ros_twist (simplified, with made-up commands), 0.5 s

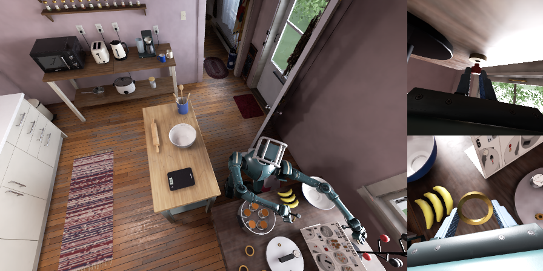R 419 241 161, -2 62 -79, 100 3 0, 67. L 467 860 39, 47 65 -60, -81 59 1, 18. Base. Camera 744 -439 1565, -55 -6 -83, -18 98 4

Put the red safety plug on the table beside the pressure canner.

right_twist: {linear: {x: 0.000, y: 0.000, z: 0.000}, angular: {x: 0.00, y: 0.00, z: 0.00}}
right_gripper: {position: 0.057}
left_twist: {linear: {x: -0.073, y: -0.102, z: 0.142}, angular: {x: -0.48, y: 0.26, z: 0.21}}
left_gripper: {position: 0.009}
cmd_vel: {linear: {x: 0.000, y: 0.000}, angular: {z: 0.000}}
